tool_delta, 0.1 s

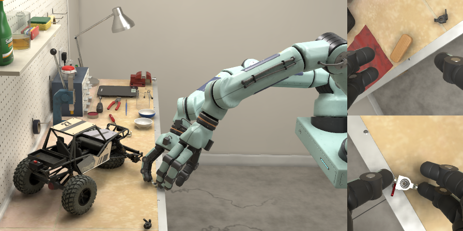R -27 831 1518, -38 85 -36, -85 -17 50, 34, tips 0 -28 175, 15 29 177, -15 29 177. L 28 657 1203, -45 87 -21, 43 42 80, 78, tips 0 51 177, 15 -50 178, -15 -49 178. Camera 860, 2 36 93, 100 -4 0

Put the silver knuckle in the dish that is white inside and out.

R500500500500500500495t500499501i500500501m500500501 L500500500500500500499t500500500i500500500m500500500
